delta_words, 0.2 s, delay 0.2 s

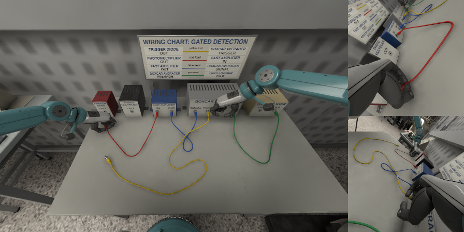R 206 442 378, 0 100 0, -99 0 16, 8, tips 18 31 107, 18 63 108, 7 43 74. L -316 520 366, -6 100 8, -81 0 -59, 0, tips 18 -35 107, 19 -55 108, 6 -43 74. Base. Head 0 49. Camera 517, 0 76 65, 100 0 0

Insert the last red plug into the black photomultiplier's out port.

R right 0t500500500i500500500m500500500 L up 4t500495498i501505498m500500495
